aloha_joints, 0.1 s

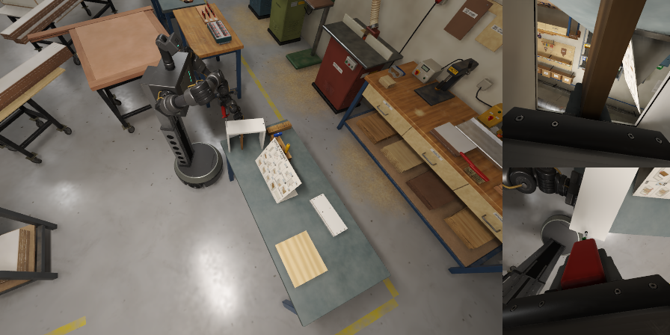R joints 129 18 -110 123 -63 27 -32, 417 -120 445, 0 0 -100, 73 -68 0, 42. L joints 36 13 -76 63 -3 31 36, 529 -98 137, 24 -97 0, 97 24 0, 16. Torso joints 871. Base. Camera 671 -1170 1575, -2 48 -88, 99 10 4
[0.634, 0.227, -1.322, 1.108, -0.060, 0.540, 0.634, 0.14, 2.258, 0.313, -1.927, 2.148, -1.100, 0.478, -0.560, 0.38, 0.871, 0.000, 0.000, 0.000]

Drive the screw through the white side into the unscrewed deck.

[0.633, 0.230, -1.322, 1.119, -0.053, 0.537, 0.626, 0.00, 2.248, 0.309, -1.930, 2.154, -1.098, 0.464, -0.543, 0.29, 0.871, 0.000, 0.000, -0.001]
